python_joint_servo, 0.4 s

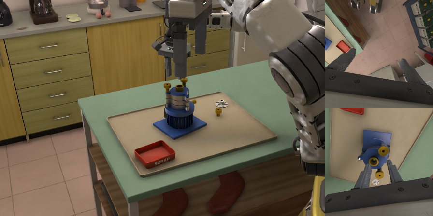R joints 105 38 -104 60 -77 93 -58, 563 -312 226, -1 0 -100, 98 -20 -1, 39. L joints -11 144 51 83 -35 115 -143, 321 244 530, 0 0 -100, 0 100 0, 110. Torso joints 445. Base. Camera 110 899 804, 34 -81 -49, -93 -37 -3
right.servo_j([1.839, 0.671, -1.817, 1.044, -1.351, 1.618, -1.014])
right.gripper.move(0.039)
left.servo_j([-0.196, 2.505, 0.885, 1.441, -0.612, 2.012, -2.500])
left.gripper.move(0.110)
torso.move(0.445)
base.move(0.000, 0.000, 0.000)

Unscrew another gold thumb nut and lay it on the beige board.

right.servo_j([1.804, 0.568, -1.814, 0.913, -1.347, 1.597, -0.932])
